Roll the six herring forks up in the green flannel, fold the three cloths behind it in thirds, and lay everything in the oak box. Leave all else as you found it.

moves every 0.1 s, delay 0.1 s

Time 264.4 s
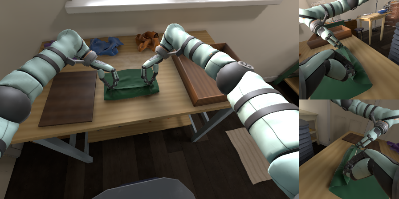C557 R508610342505584445401497486000t513536603i517547605m504546604e562564308 L466610335514583447402503478000t513464602i517452604m504452604e426565284

R500500499
L500498497
hold
L500498497500500500500
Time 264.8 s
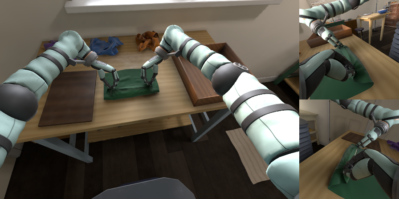C557 R507611343505584445401497486000t513536603i517547605m504546604e560565308 L466611335514583446402503478000t513464602i517452604m504452604e429565285

hold
hold
R500498498499500500500 L500498496
hold
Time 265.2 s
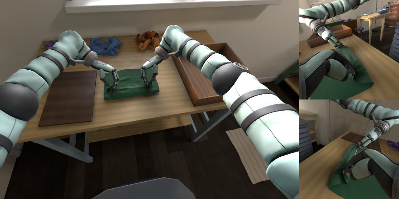C557 R507611343505584445401497486000t513536603i517547605m504546604e560565308 L466611336514583446402503478000t513464602i517452604m504452604e429565285

hold
R500500498502500500500 L500500498501500500500e508503501
R500501499503500500500 L501502499502500500500e507505500
R500501499503500500500 L501502498502500501500e505504500
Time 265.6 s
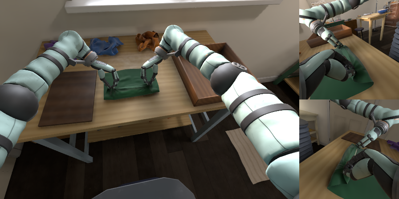C557 R507611343505584445401497486000t513536603i517547605m504546604e559565308 L466611336514583447402503479000t513464602i517452604m504452604e429565285

R500500499e494504498 L500500498502500501500e504502500
Rt501504499i500496499m500499500e492505498 L500499497502500500500e505500500
R501500498501500500500t500497501i500501500m500503501 L499499497e505500500
R503499499t500491502i500505501m500506501 L498498497t501498499i500503499m500499500
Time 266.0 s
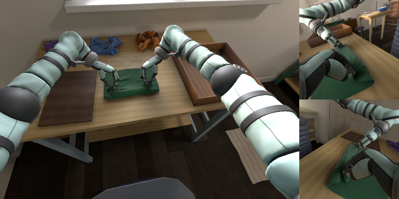C557 R507612343505585448401497486000t513536603i517547605m504546604e560567307 L466613336514585449402503479000t513464602i517452604m504452604e429567284

R503498499i500503501m500505501 L498498497t500505501i500499500m500497500
R503498498t500488501i500508501m500508501e496504499 L497498497t500514502i500491501m500491501
R503498498501500501500t500496500i500502500m500501500e497505498 L496498497501500500500t500511502i500494501m500496501
R504499499t500494500i500506500m500506500e497503499 L496498497t500513501i500491501m500492501
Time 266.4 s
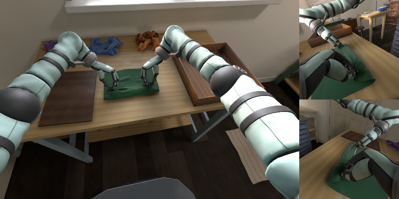C557 R508612344505585448401497485011t513527605i517551606m504552606e560567307 L465613336514585449402503479005t513468603i517451604m504449604e429568284

R504497500502500500500t500499500i500501500m500500499e498501499 L497497497502500501500t500504501i500497501m500498501
R503495501505501500500t500494500i500506500m500506500e505502499 L496495498506500502500t500507500i500494500m500494500
R503493502509501501500t500495500i500505500m500505500e511501499 L496492500509499502500
R502492500510500502500 L497491500510499502500
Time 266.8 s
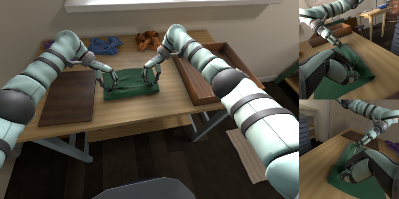C557 R510612345504588452401497486020t513523605i517556606m504555605e562569306 L463612336512587453402503479022t513478605i517443605m504443606e424569282

R502490498510500502500t500499500i500501500m500501500 L499491498510500502500t500501500i500499500m500499500
R501490495510500501500t500499500 L501490495510500502500
R499489493510500501500t500502500 L503489493510500502500t500497500i500502500m500502500
R498488491511501502500i500498500m500498500 L504488492510500502500t500496500i500501500m500501500
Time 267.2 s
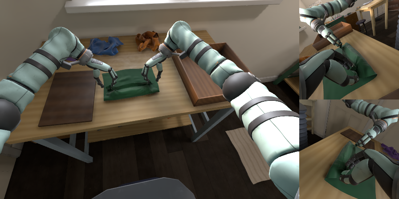C557 R510609345502594466401497485027t513519605i517560606m503559605e571571305 L463609337510594467402503479029t513481604i517440605m504440605e416571278

R498488489510501502500 L505488491510499501500t500492498i500504499m500502499
R499491492506500501500 L504492493506499501500t500499500i501500500m500501500
R500496497 L501496497502500500500t500496500i500503500m500502500
Lt500503501i500500501m500500501
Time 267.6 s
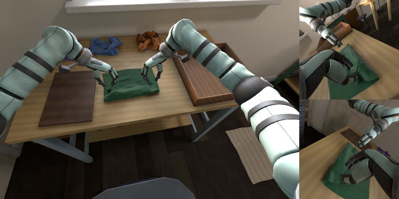C557 R509605343500598480401497486024t513521605i517558606m504558605e579572303 L465605335507598480402503478021t513476603i517443605m504442605e409573275

hold
B501500500
B508500500
B521500500
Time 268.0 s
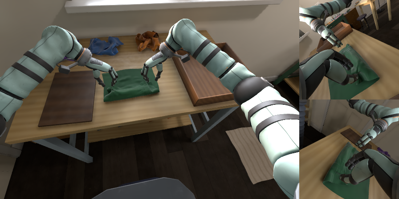C557 R509605343500598480401497486024t513521605i517558606m504558605e579572303 L465605335508598480402503478023t513478604i518443606m504442606e409573274

B530500500
B531500500
B523500500
hold
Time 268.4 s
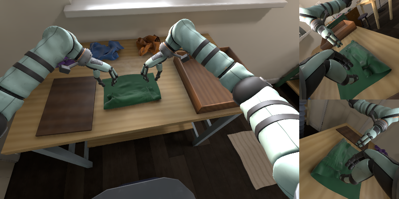C557 R509606343500598479401497486024t513521605i517558606m504558605e578572302 L464606335508598480402503478024t513479604i518443606m504442606e410573274

hold
hold
hold
hold
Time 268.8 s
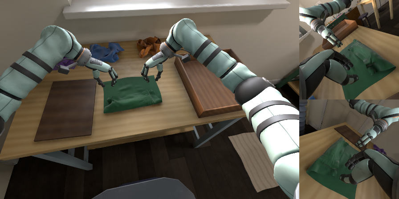C557 R509604342500598480401497486024t513521605i517558606m504558605e579572304 L464605334508598481402503478024t513479604i518443606m504442606e408573275

hold
hold
hold
hold
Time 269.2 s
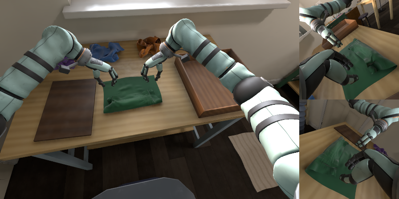C557 R509605342500598479401497486024t513521605i517558606m504558605e579572302 L465606334508598480402503478024t513479604i518443606m504442606e409572274

hold
R499499503502500500500 L498499503502500500500t500501500i500499500
R499499507503500500500t500499500i500501500m500501500 L497499506503500501500m500499500
R499500511505500501500 L496500509505500501500
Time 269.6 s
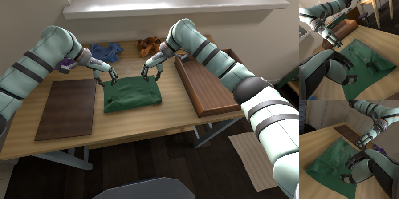C557 R509605343500598481401497485024t513521605i517558606m504558605e578572303 L464605335508598481402504478024t513479604i518443606m504442606e409573274

R499502514506500501500 L494501512507500502500t500501500i500499500
R498503514506500501500t500499500m500501500 L494502512507500502500t500501500
R498504513506500501500 L495503511506499501500
R498505512506501501500 L495505511505499501500
